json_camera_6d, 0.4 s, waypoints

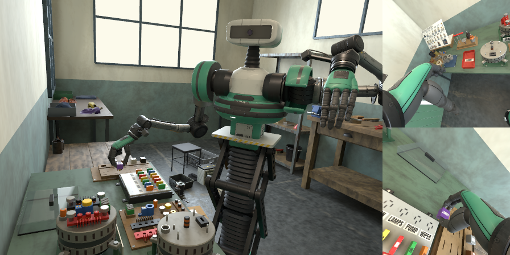R -332 168 1220, -11 97 20, -90 -1 -43, 22, tips 15 28 124, 24 65 125, 6 65 125, -10 42 57, -21 40 52. L 362 -21 703, -6 97 22, 49 -16 86, 96, tips 15 12 123, 21 -106 124, 4 -106 125, -13 -107 122, -28 -104 102. Base. Camera 554, 6 -97 -22
{"right": {"position": [-0.332, 0.168, 1.220], "rotation": [0.419, 0.230, -0.878, -0.901, -0.014, -0.433], "gripper": 0.022, "thumb": [0.015, 0.028, 0.124], "index": [0.024, 0.065, 0.125], "middle": [0.006, 0.065, 0.125], "ring": [-0.010, 0.042, 0.057], "little": [-0.021, 0.040, 0.052]}, "left": {"position": [0.362, -0.021, 0.703], "rotation": [-0.871, -0.163, 0.464, 0.488, -0.164, 0.857], "gripper": 0.096, "thumb": [0.015, 0.012, 0.123], "index": [0.021, -0.106, 0.124], "middle": [0.004, -0.106, 0.125], "ring": [-0.013, -0.107, 0.122], "little": [-0.028, -0.104, 0.102]}, "base": [0.000, 0.000, 0.000]}

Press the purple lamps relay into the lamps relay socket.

{"right": {"position": [-0.274, 0.188, 1.155], "rotation": [0.419, 0.222, -0.880, -0.902, -0.011, -0.432], "gripper": 0.007, "thumb": [0.019, 0.064, 0.108], "index": [0.021, 0.045, 0.118], "middle": [0.005, 0.046, 0.117], "ring": [-0.010, 0.042, 0.057], "little": [-0.021, 0.040, 0.052]}, "left": {"position": [0.362, -0.021, 0.703], "rotation": [-0.871, -0.163, 0.464, 0.488, -0.164, 0.857], "gripper": 0.096, "thumb": [0.015, 0.012, 0.123], "index": [0.021, -0.106, 0.124], "middle": [0.004, -0.106, 0.125], "ring": [-0.013, -0.107, 0.122], "little": [-0.028, -0.104, 0.102]}, "base": [0.000, 0.000, 0.000]}
